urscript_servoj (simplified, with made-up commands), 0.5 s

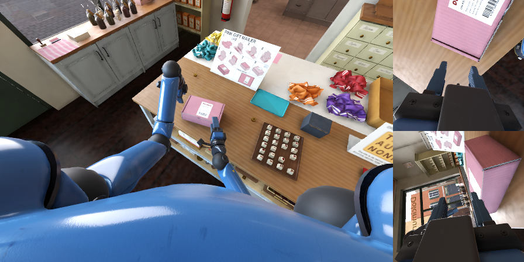R joints -34 -21 120 -61 -30 154, 487 -63 142, 99 13 -10, -11 5 -99, 50. L joints -8 33 96 2 -114 -88, 629 128 173, 25 -6 -97, -96 11 -26, 47. Torso joints 598. Base. Camera 95 5 746, 48 3 -88, 7 -100 0
right: servoj([-0.5883, -0.3638, 2.0968, -1.0708, -0.5298, 2.6936])
right: rq_move(120)
left: servoj([-0.1478, 0.5752, 1.6757, 0.0295, -1.9886, -1.5273])
left: rq_move(128)
set_torso([0.598])
set_base([0.000, 0.000, 0.0000])

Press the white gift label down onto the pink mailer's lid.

right: servoj([-0.5899, -0.3627, 2.0954, -1.0731, -0.5315, 2.6954])
left: servoj([-0.1170, 0.5721, 1.6950, 0.0359, -1.9863, -1.5372])
set_base([0.000, 0.000, 0.0001])
